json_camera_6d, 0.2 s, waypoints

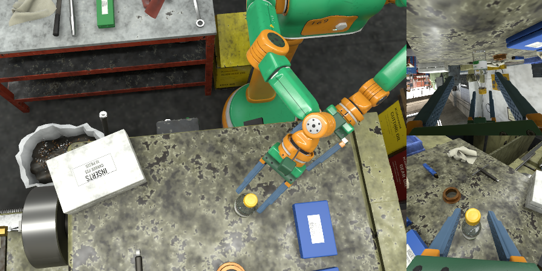R 109 141 884, -53 71 47, -72 -67 19, 52. L 241 43 990, -74 64 20, 60 77 -23, 80. Camera 1063, 1 -28 -96
{"right": {"position": [0.109, 0.141, 0.884], "rotation": [-0.451, 0.241, -0.860, -0.721, -0.665, 0.192], "gripper": 0.052}, "left": {"position": [0.241, 0.043, 0.990], "rotation": [0.300, 0.045, 0.953, 0.602, 0.766, -0.226], "gripper": 0.080}}

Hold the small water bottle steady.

{"right": {"position": [0.107, 0.144, 0.886], "rotation": [-0.449, 0.241, -0.860, -0.723, -0.664, 0.191], "gripper": 0.052}, "left": {"position": [0.241, 0.043, 0.990], "rotation": [0.300, 0.045, 0.953, 0.602, 0.766, -0.225], "gripper": 0.080}}
